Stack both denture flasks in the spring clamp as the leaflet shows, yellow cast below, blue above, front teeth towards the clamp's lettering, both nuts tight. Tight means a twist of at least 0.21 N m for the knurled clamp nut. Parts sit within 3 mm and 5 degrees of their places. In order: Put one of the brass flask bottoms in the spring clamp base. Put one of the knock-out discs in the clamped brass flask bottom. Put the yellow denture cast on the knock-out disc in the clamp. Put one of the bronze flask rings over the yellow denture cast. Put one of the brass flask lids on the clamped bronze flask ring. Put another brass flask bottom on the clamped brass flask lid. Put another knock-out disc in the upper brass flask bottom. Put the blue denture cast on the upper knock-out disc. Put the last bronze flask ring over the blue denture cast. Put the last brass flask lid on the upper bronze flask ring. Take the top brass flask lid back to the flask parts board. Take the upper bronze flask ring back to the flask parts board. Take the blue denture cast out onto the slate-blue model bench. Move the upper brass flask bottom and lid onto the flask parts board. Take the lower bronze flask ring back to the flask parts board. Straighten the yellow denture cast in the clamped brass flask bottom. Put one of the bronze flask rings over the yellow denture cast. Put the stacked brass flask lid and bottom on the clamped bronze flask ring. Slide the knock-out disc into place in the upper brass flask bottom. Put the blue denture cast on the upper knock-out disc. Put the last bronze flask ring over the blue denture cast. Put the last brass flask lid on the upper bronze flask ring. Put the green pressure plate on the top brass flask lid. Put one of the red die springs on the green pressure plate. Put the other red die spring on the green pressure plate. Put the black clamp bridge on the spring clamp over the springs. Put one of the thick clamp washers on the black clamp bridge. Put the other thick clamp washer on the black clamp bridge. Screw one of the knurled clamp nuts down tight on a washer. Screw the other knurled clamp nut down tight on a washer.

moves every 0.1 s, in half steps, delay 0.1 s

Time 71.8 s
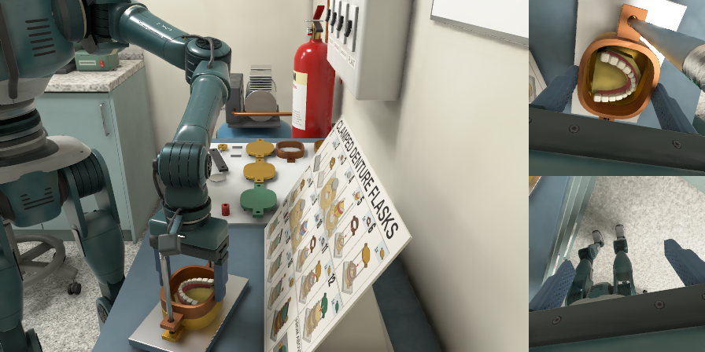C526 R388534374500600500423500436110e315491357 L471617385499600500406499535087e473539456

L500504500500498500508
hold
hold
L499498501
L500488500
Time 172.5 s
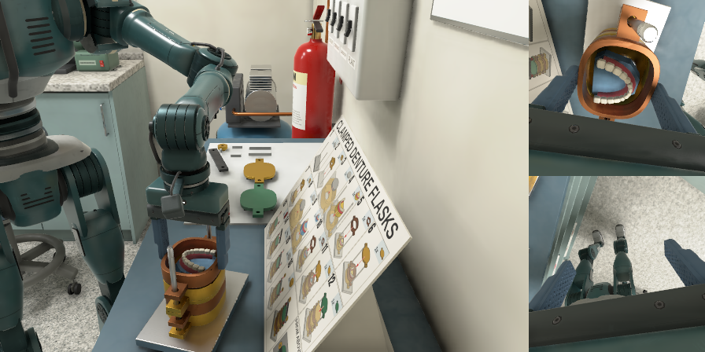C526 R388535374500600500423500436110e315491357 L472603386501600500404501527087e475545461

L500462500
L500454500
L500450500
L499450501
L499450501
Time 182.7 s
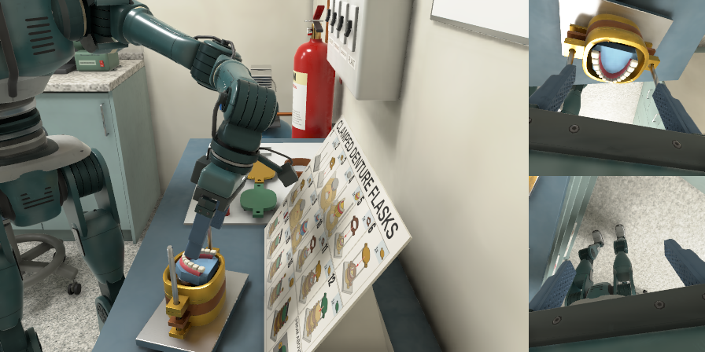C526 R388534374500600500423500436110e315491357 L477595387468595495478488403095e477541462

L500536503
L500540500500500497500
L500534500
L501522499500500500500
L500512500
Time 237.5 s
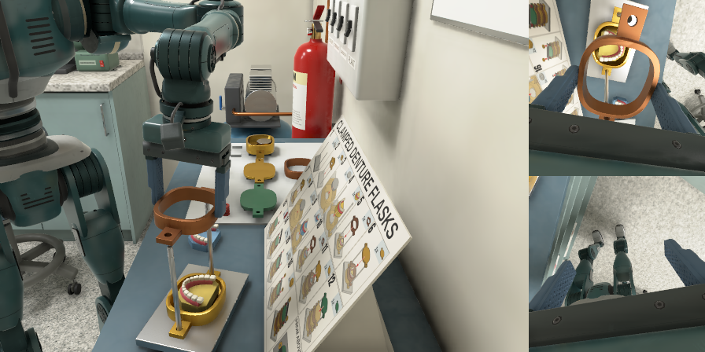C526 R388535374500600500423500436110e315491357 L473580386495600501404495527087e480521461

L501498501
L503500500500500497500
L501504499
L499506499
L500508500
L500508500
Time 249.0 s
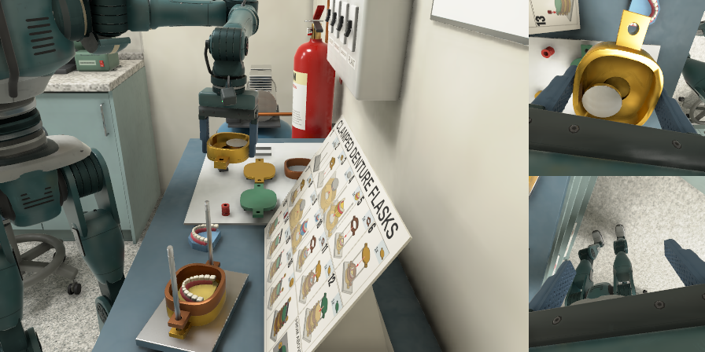C526 R388534374500600500423500436110e315491357 L482586452497600501402497517088e486522529

L483468396500506500500
L483470393500506500500
L483472393500504500500
L481474395499504501500
L481476395499506501500
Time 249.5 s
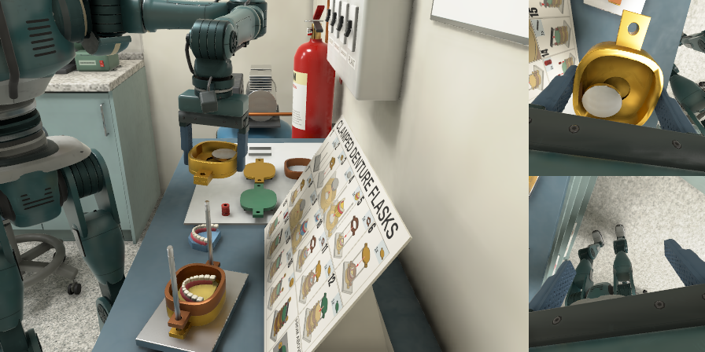C526 R388535374500600500423500436110e315491357 L478580422496600502403496522088e491522499

L483480393
L484482392499504499500
L484490398499504499500
L487500406
L489510429500502500500
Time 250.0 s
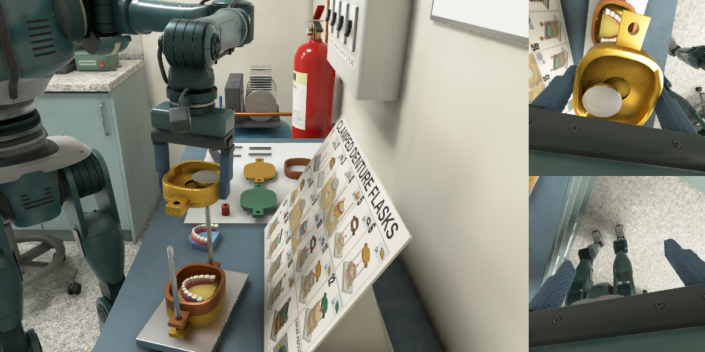C526 R388535374500600500423500436110e315491357 L473578393496600502403495526088e485521469

L496514460
L501512486
hold
L501494501
hold
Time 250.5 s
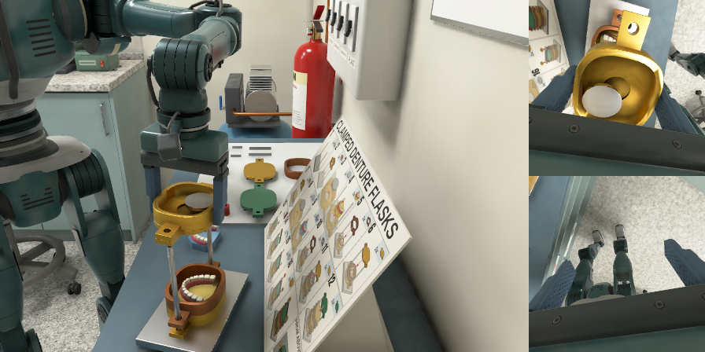C526 R388535374500600500423500436110e315492357 L472583385496600502404495527088e479524459

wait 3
L500490503
hold
L499490501
hold
hold
L499492501499502499500
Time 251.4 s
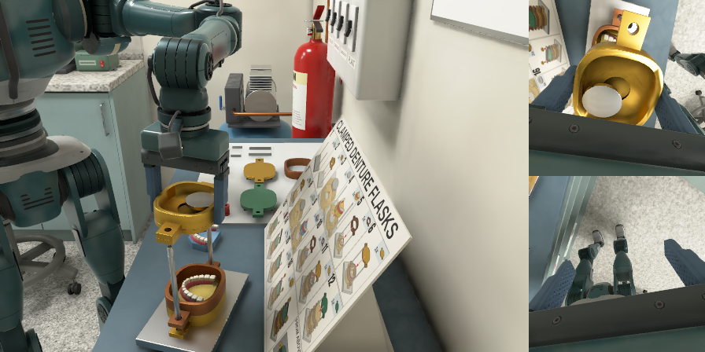C526 R388535374500600500423500436110e315492357 L472582385496600502404495527088e479523459

L500494500
L501500501499500499500
L500504500
L499504501
L499500501
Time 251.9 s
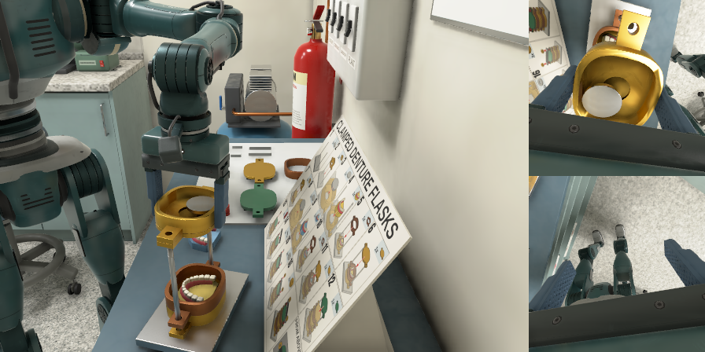C526 R388535374500600500423500436110e315492357 L472584385497600500404497527088e479524460

L499500501
L500502500
L500504500
L499502501
L499498501
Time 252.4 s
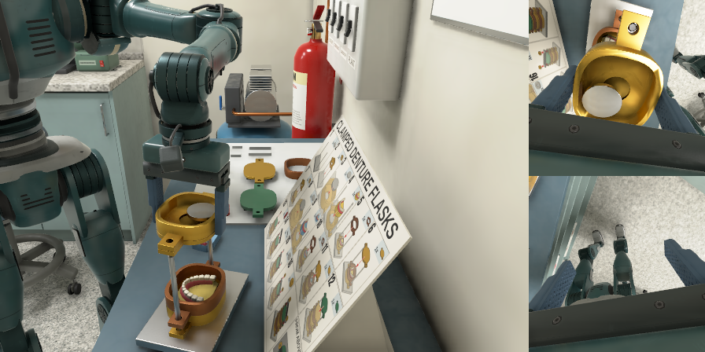C526 R388535374500600500423500436110e315492357 L472587385497600501404497527088e479526460

hold
hold
hold
L500496500
L500500500
L499504501
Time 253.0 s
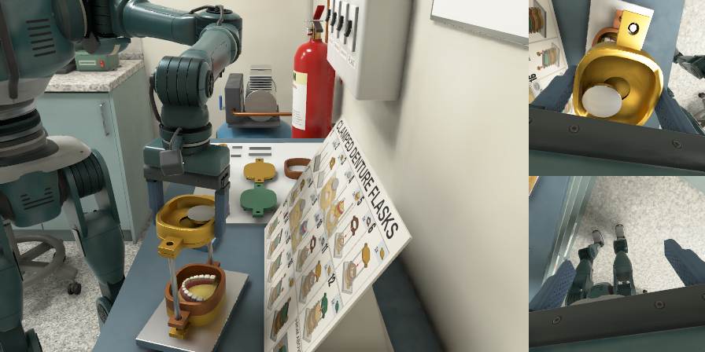C526 R388535374500600500423500436110e315492357 L472588385497600501404497527088e479526460

L500506500
L500508500
L501508501
L500504503
hold
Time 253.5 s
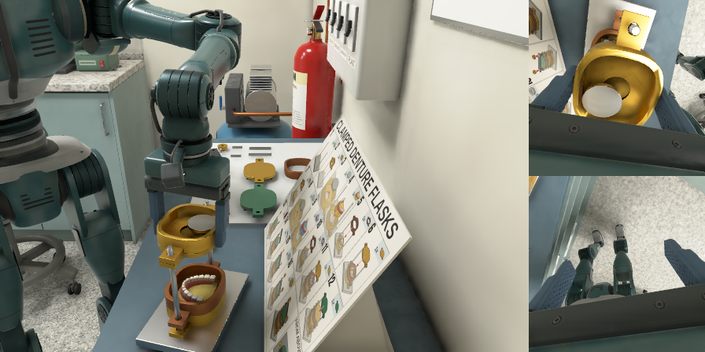C526 R388535374500600500423500436110e315492357 L472593385497600501404497527088e478528459

L500490500
hold
hold
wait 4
L499504499500500494500
L499522499499500490500
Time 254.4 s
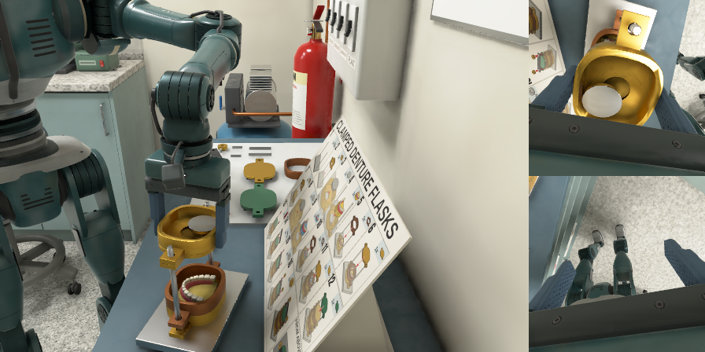C526 R388535374500600500423500436110e315492357 L472593385497600500404497527088e478528459

L499544501499500493500
L499556501
L499564501
L499558499
L499536499
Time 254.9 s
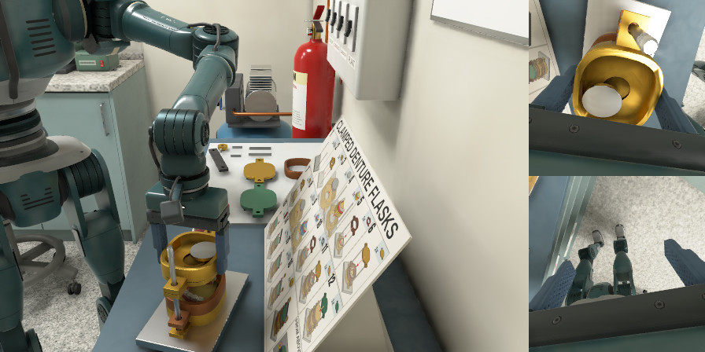C526 R388535374500600500423500436110e315492357 L472607385501600500404501527088e476535458

L500512500
L499498501
L499498501500500500500
hold
hold
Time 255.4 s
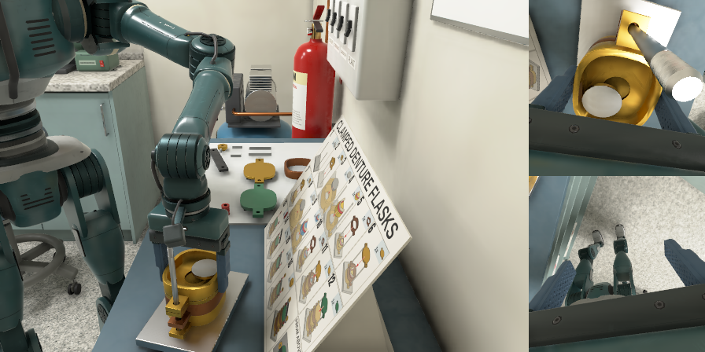C526 R388535374500600500423500436110e315492357 L472614385501600500404501527088e475538458

L500502500500498500510
L500502500500498500508
L499502501500500500500
L499502501
L501494501
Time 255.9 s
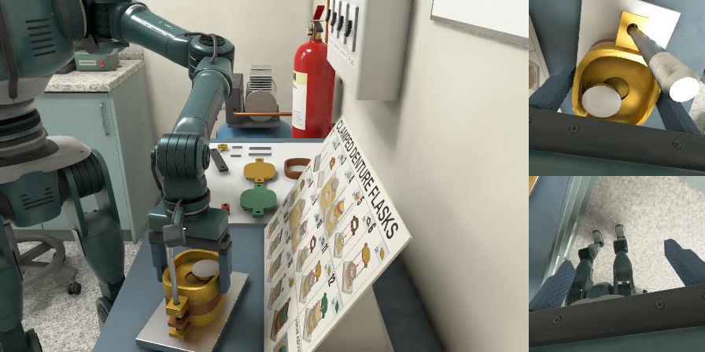C526 R388535374500600500423500436110e315492357 L472614385501600499404501527096e475538458

L499480501
L503466506
L511454512
L521456516501500501500
L521474519
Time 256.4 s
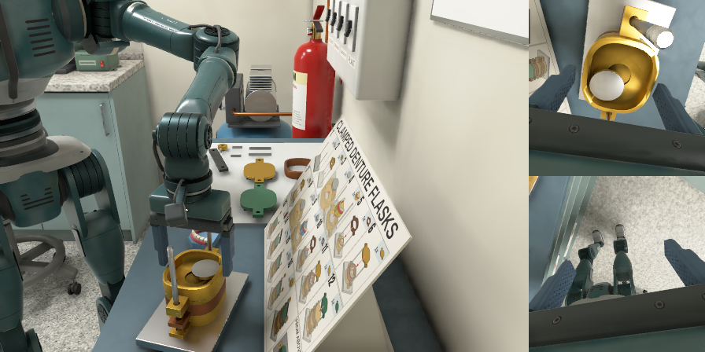C526 R388535374500600500423500436110e315492357 L474605386501600499404501527096e477535460

L516490515
hold
L501498501
hold
L500500500
hold
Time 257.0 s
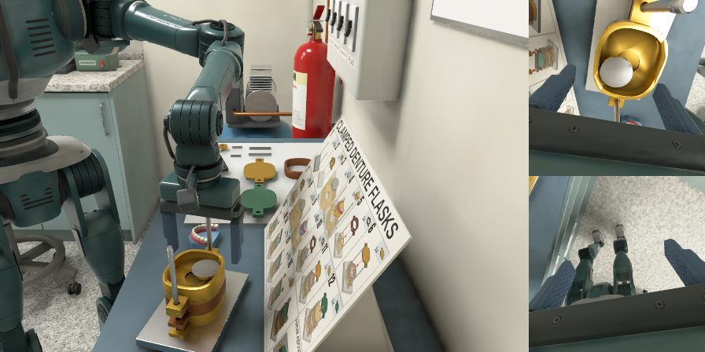C526 R388535374500600500423500436110e315492357 L477603389501600500404501527096e480533463

hold
L500504500
hold
hold
hold
L501500501500500503460
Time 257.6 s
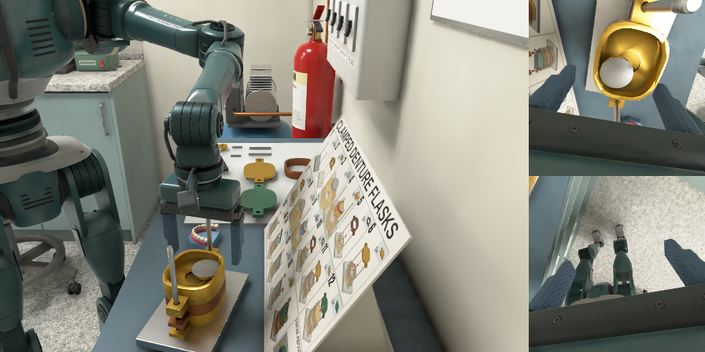C526 R388535374500600500423500436110e315492357 L477604389501600500404501527096e479533463

L501502501500500503460
L501504501500500500460
L500504500500500500460
L500504500500500500460
L500502500500500500460
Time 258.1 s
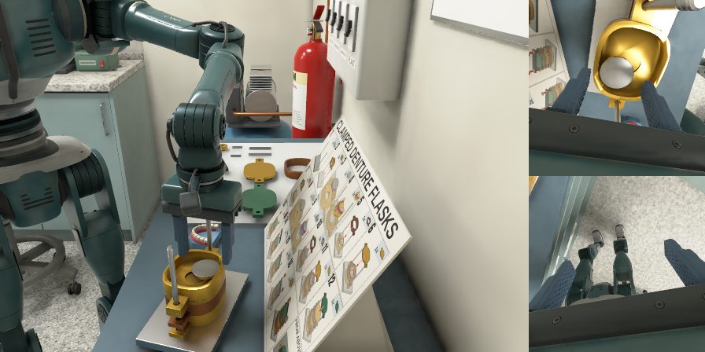C526 R388535374500600500423500436110e315492357 L477604389499600500404499527058e480534463

L500502500500500500460
L500504500500500500468
L500504500
L500504500
L500504500
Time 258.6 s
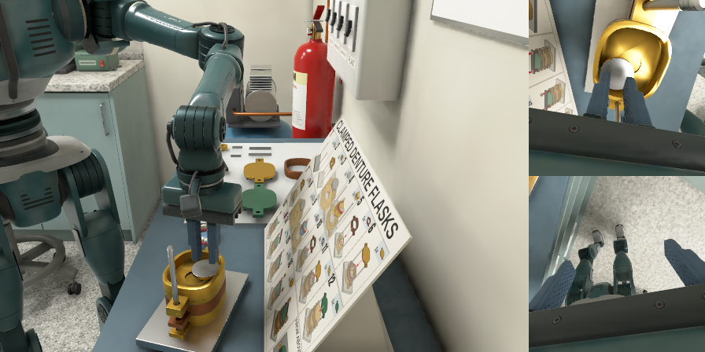C526 R388535374500600500423500436110e315492357 L477605389499600500404499527013e479534463

L500504500
L500506500
L500506500
L500508500
L500510500
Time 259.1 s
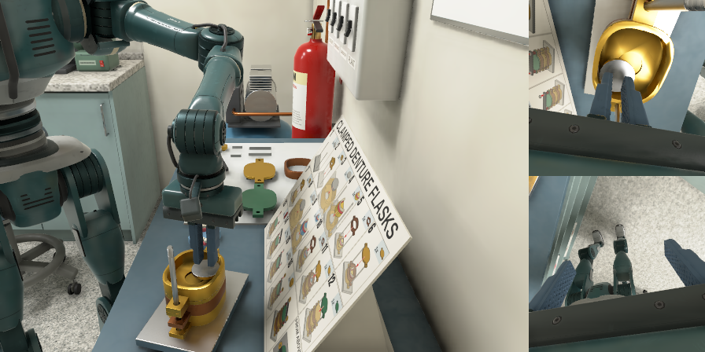C526 R388535374500600500423500436110e315492357 L477607389499600500404499527013e479535463

L500510500
L500510500
L500510500
L500506500
L499504499
